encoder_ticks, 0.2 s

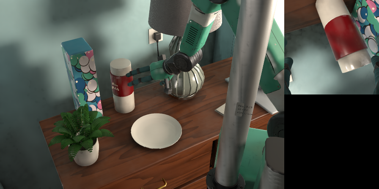R joints -52 39 123 -19 -31 -56, 392 489 187, 32 68 -66, -69 64 33, 126, tips 18 -74 147, 18 74 147, -18 74 147, -18 -74 147. Torso joints 888. Camera -549 175 854, 76 27 -60, 30 -95 -4
1460,2493,3442,1830,1692,1408,126,18,-74,147,18,74,147,-18,74,147,-18,-74,147,888

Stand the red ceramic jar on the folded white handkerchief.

1470,2549,3413,1795,1596,1222,126,18,-74,147,18,74,147,-18,74,147,-18,-74,147,888
